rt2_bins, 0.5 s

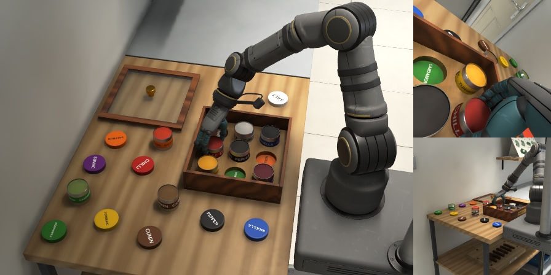R 416 -104 869, 0 0 -100, 58 82 0, 49, tips 13 7 104, 18 70 105, 3 68 105. Base. Camera 233 846 1887, 14 -68 -72, -98 -20 -1

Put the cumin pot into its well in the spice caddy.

0 133 140 163 128 128 128 36 128 119 128 128 135 128 128 137 128 128 128 128
